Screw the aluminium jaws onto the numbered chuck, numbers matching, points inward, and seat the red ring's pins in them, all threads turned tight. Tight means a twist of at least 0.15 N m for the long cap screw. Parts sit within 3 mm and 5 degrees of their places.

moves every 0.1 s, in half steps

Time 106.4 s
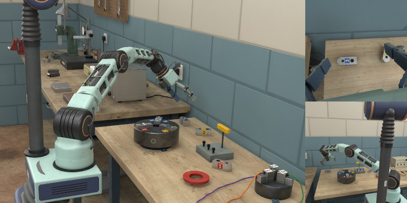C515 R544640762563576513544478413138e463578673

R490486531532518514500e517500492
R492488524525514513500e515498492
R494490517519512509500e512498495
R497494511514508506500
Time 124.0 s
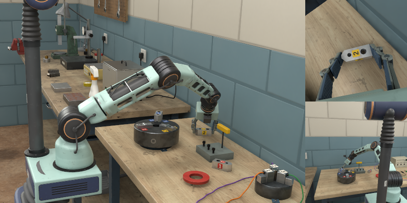C515 R564666728502578562600500497075e512577622

R500500500500500500490
R500500500500500500490
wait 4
R497468497
R490436492500504500500
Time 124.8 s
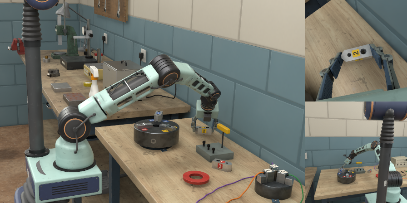C515 R564661728502578562600500497075e511576621

R471424475497512500500
R450432457496520501500
R436440445496524501500
R433448442496524501500
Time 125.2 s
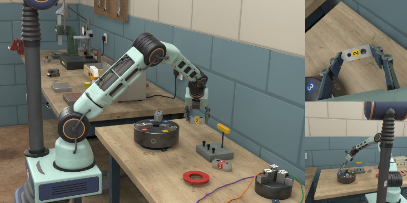C515 R552647718512580559598499481075e498556615

R432454443497526503500
R432452440499526501500
R431450441499526501500
R431452441499526501500
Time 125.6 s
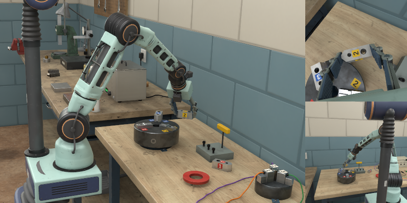C515 R537637705523580555592500461075e475539608

R432452443500526500500
R431452441500526500500
R431466441503526500500
R432484446503524500500
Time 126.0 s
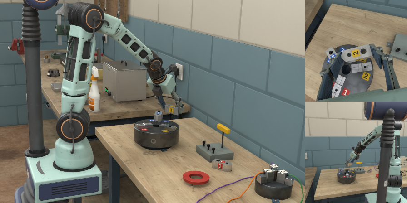C515 R522629691535579551582500443075e446530604

R456516464501516501500
R481540485501506501500
R497534497
hold
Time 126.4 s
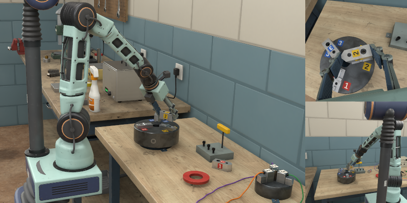C515 R518635688537579549579501439075e440529603

R497498500
hold
R500500500
R501504499499500499500
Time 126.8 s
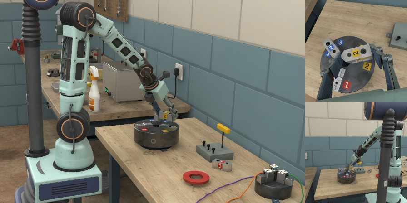C515 R518635687537579549579500439075e440529603

R500508497499502499500
R500510497
R500510497
R501510499
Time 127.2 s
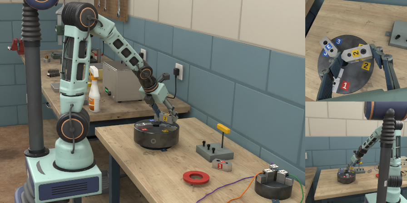C515 R518637687538579549579500439075e441529603

R500510500
R499510501
R500510500
R500510500
